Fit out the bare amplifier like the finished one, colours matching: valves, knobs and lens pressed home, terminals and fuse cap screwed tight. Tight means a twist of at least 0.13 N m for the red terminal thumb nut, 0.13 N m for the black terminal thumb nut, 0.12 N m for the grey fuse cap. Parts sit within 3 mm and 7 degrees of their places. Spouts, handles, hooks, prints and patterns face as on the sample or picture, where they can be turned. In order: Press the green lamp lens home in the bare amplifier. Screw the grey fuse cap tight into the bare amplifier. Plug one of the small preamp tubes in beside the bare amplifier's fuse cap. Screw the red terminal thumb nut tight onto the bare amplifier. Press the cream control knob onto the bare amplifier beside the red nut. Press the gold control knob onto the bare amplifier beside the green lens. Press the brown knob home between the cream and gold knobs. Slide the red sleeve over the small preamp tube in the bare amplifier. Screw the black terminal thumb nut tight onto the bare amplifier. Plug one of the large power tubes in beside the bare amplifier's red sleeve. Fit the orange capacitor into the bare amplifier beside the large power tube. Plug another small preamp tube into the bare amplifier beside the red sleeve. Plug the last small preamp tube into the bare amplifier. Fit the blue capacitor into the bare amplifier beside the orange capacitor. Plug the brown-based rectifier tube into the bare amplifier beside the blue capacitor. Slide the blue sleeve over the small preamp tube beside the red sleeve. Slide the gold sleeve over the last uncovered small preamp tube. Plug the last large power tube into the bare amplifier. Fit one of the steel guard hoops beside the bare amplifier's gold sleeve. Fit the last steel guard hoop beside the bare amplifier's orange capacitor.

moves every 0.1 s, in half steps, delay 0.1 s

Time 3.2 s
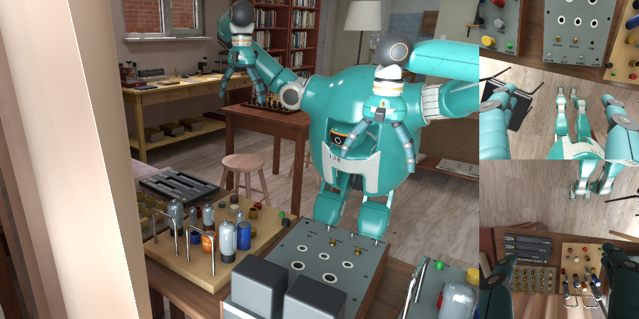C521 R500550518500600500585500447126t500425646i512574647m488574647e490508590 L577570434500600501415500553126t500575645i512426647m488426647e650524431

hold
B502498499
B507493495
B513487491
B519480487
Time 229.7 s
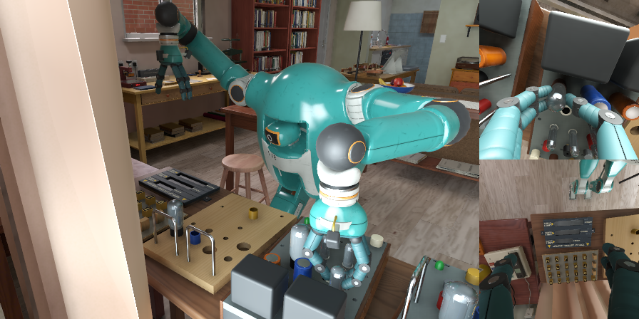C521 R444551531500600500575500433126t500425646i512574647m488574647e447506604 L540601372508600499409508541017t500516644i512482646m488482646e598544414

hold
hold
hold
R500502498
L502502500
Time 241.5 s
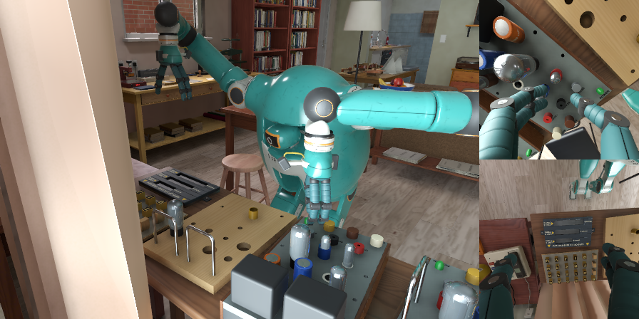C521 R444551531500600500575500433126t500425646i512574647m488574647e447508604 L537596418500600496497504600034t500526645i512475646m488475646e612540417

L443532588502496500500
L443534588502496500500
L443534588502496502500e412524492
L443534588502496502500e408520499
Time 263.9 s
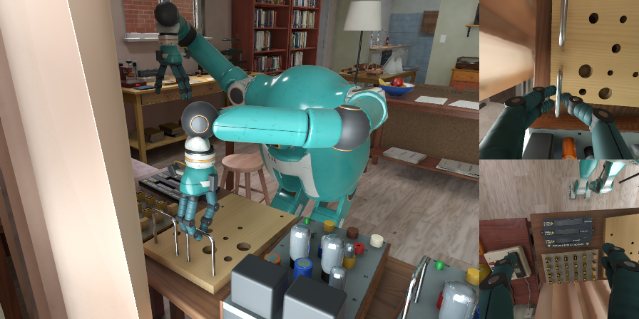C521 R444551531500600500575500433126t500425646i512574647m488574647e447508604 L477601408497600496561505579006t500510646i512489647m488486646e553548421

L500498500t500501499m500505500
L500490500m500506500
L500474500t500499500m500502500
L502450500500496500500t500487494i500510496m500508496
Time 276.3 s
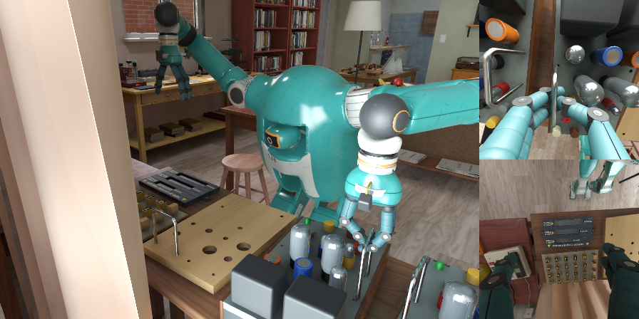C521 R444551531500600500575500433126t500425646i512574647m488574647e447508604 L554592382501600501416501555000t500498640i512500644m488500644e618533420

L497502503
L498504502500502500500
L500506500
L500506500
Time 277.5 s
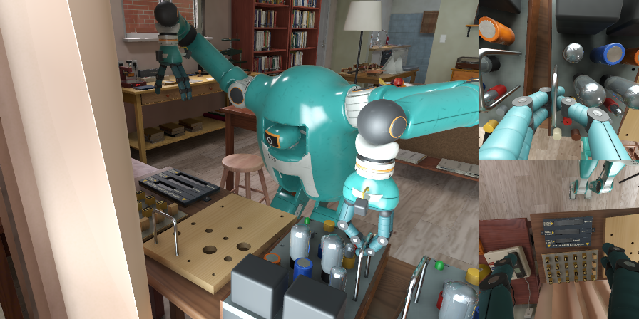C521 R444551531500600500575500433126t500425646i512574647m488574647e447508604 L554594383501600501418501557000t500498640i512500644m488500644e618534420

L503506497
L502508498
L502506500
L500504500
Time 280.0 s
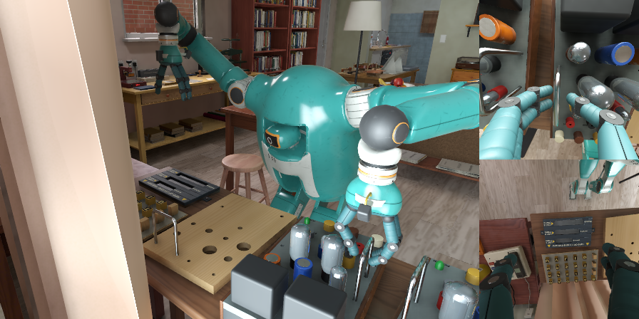C521 R444551531500600500575500433126t500425646i512574647m488574647e447508604 L555596382502600500418502557022t500521646i512483646m488483646e619534420

L502482500497498497500t500499500
L502482500497500497500t500498500
L500484500
L500490500500500498500
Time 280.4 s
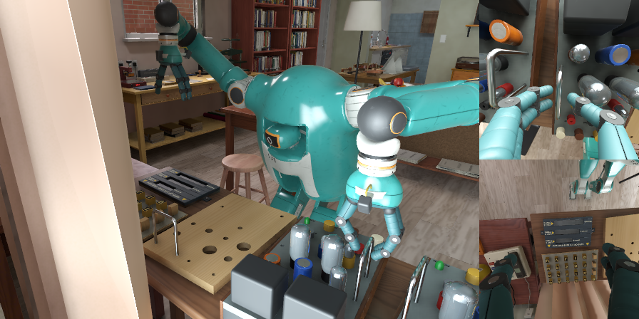C521 R444551531500600500575500433126t500425646i512574647m488574647e447508604 L556593381504600498418505556021t500521646i512483646m488483646e618533420

Lt500499500
L500498500
hold
hold
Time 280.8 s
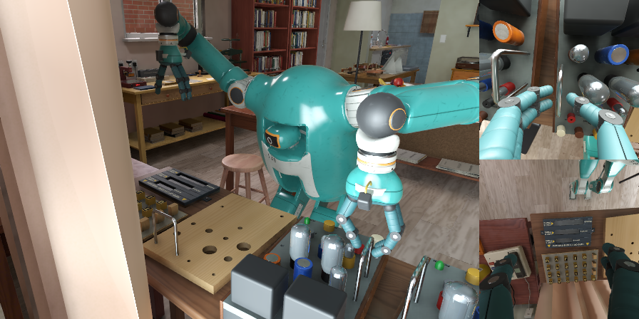C521 R444551531500600500575500433126t500425646i512574647m488574647e447508604 L556591381505600498418505556020t500519646i512483646m488483646e618533420

hold
hold
hold
L500490500
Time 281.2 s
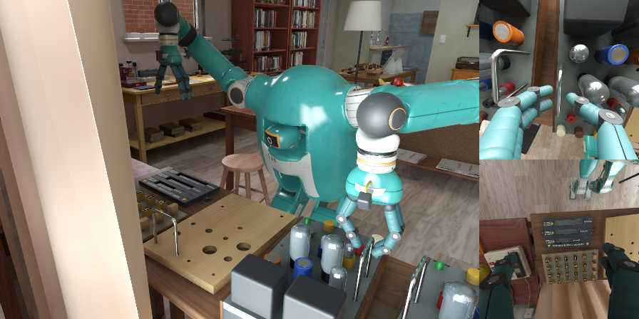C521 R444551531500600500575500433126t500425646i512574647m488574647e447508604 L556591381505600498418505556020t500519646i512483646m488483646e618533420

L498476502500498500500
L488458509500492500500
L471448518500486500500
L449454531500476500500e466484493
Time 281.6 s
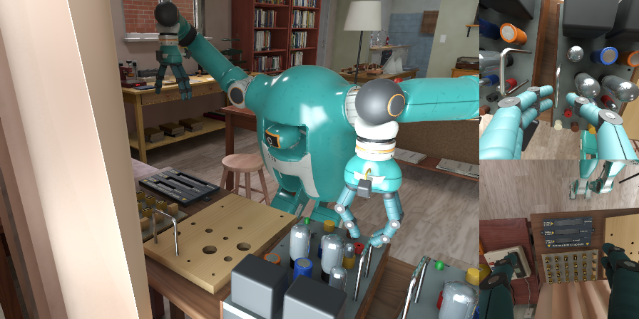C521 R444551531500600500575500433126t500425646i512574647m488574647e447508604 L554585383505600498415505553020t500519646i512483646m488483646e617532420

L434470543500468500500e455482491
L427488549500466500500
L425498549500466500500
L425502549500466500500
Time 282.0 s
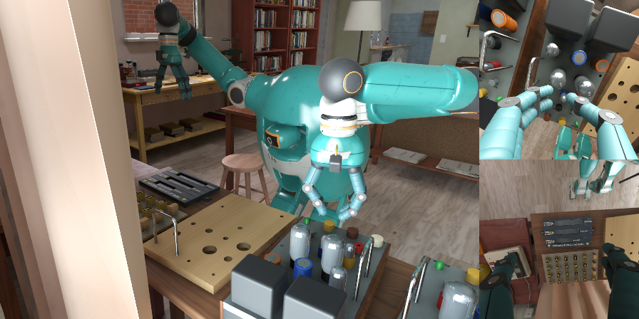C521 R444551531500600500575500433126t500425646i512574647m488574647e447508604 L537579394506600499404506529020t500519646i512483646m488483646e605529418

L423500549500466500500
L423500549500464500500
L425500549500464500500e434488500
L425502549500466500500
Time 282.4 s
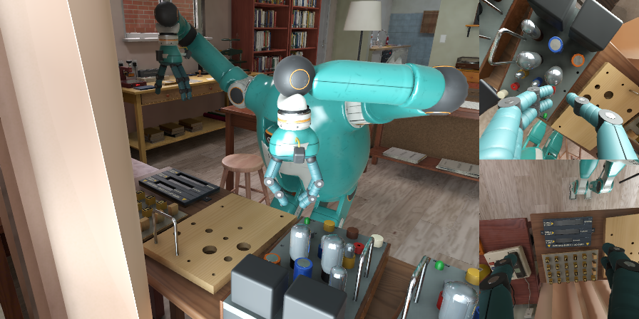C521 R444551531500600500575500433126t500425646i512574647m488574647e447508604 L523580403506600500400506506020t500519646i512483646m488483646e595528416

L425502549500466500500
L425502549500466502500
L424500547500464502500
L426500547500464500500
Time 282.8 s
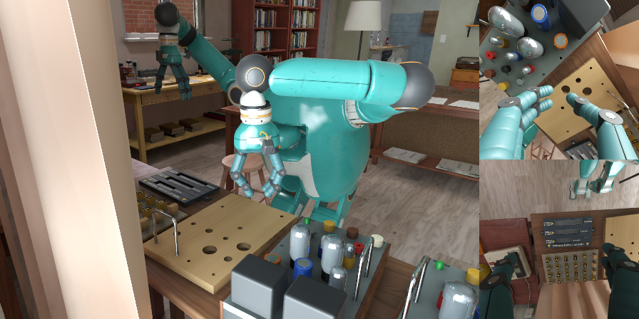C521 R444551531500600500575500433126t500425646i512574647m488574647e447508604 L506580414506600502402506480020t500519646i512483646m488483646e579527417

L425502549500466500500
L425502549500466500500
L425502549500466500500e427492530
L425500549500466500500
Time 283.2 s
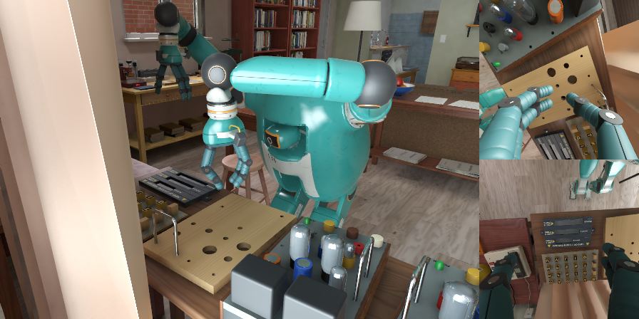C521 R444551531500600500575500433126t500425646i512574647m488574647e447508604 L488580426506600504412507452020t500519646i512483646m488483646e559526423

L425500549498466502500
L425502549500466502500
L427500549500466500500
L434502543500470500500
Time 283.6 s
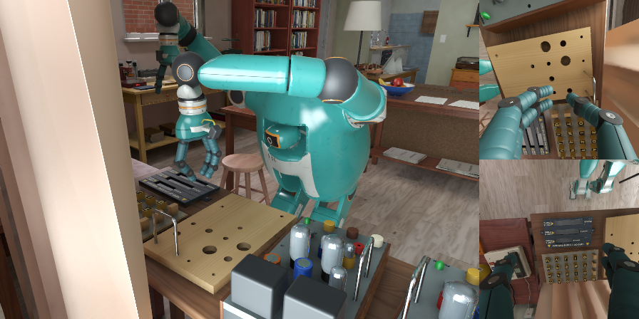C521 R444551531500600500575500433126t500425646i512574647m488574647e447508604 L471580437505600505428507431020t500519646i512483646m488483646e543526433

L442506537500474502500
L462510524500482502500
L479510515498490500500
L491508506
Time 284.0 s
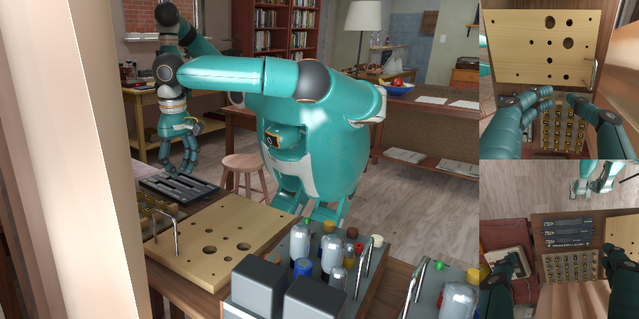C521 R444551531500600500575500433126t500425646i512574647m488574647e447508604 L463582443505600505438507422020t500519646i512483646m488483646e535527439

L496502501500498500500
hold
L502500500
hold
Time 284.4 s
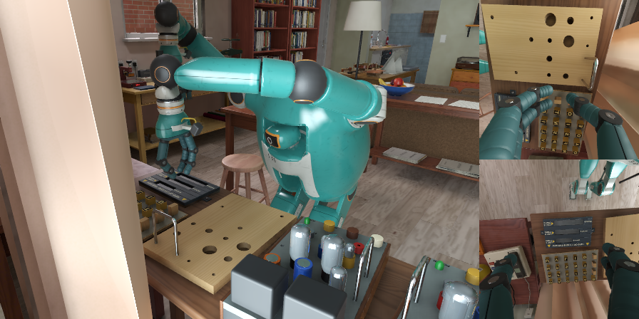C521 R444551531500600500575500433126t500425646i512574647m488574647e447508604 L462583443505600505439507421020t500519646i512483646m488483646e534528440

L500500500
B501500500
B509503500
B523509500
B536514500
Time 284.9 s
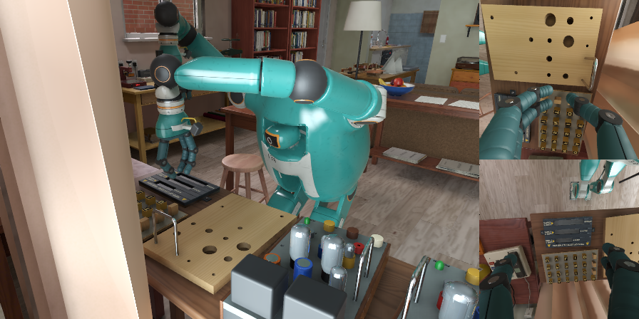C521 R443551530500600500575500433126t500425646i512574647m488574647e445508600 L461582442504600504439506421020t500519646i512483646m488483646e532528436

B540515500
B535513500
B522508500
hold
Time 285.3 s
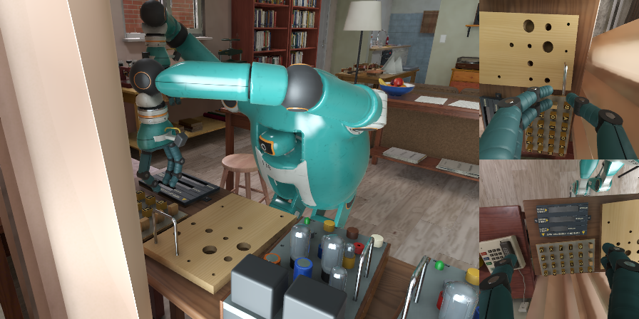C521 R437551513500600501575500433126t500425646i512574647m488574647e440508587 L455583425505600505439507421020t500519646i512483646m488483646e528528423

hold
hold
hold
hold
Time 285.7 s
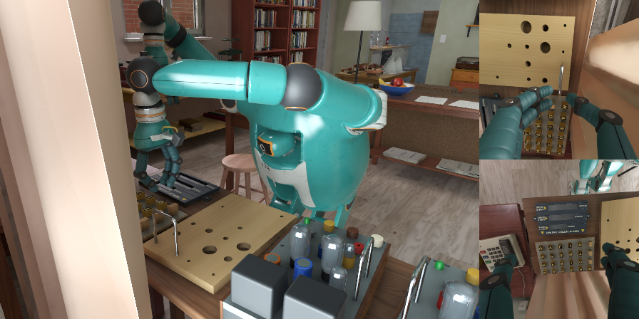C521 R437551513500600500575500433126t500425646i512574647m488574647e439508585 L455582425505600505439507421020t500519646i512483646m488483646e527528421

hold
hold
L500522502
L500548502
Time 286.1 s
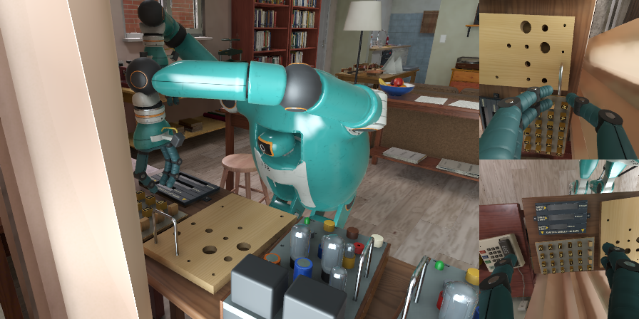C521 R437551512500600500575500433126t500425646i512574647m488574647e439508585 L455582425505600505439507421020t500519646i512483646m488483646e527528421

L502564500
L500560500500500502500
L500538502
hold
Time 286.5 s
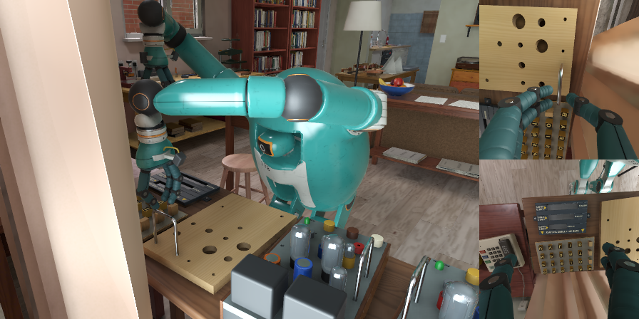C521 R437551512500600500575500433126t500425646i512574647m488574647e439508585 L455594425504600505439507421020t500519646i512483646m488483646e527534419

hold
L500506500
L500514498500502500500
L500522500
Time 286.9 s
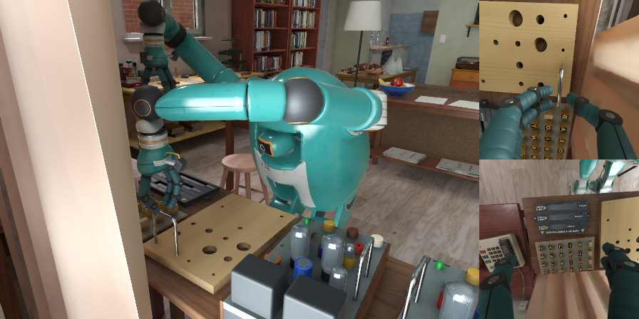C521 R437551512500600500575500433126t500425646i512574647m488574647e439508585 L455597425504600505439506421020t500519646i512483646m488483646e527535418

L500522500
L500516500
L500510500
L500506500
